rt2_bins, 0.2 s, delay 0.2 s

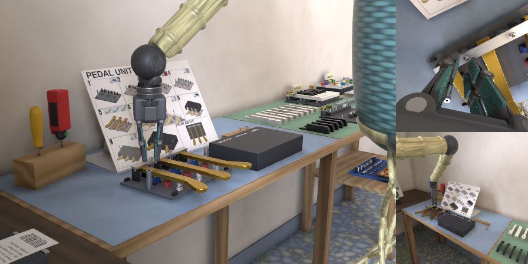R 709 29 76, 0 0 -100, -66 -75 0, 19. Camera -124 826 432, 62 -74 -26, -76 -65 0

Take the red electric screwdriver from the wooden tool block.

0 128 128 162 128 128 128 213
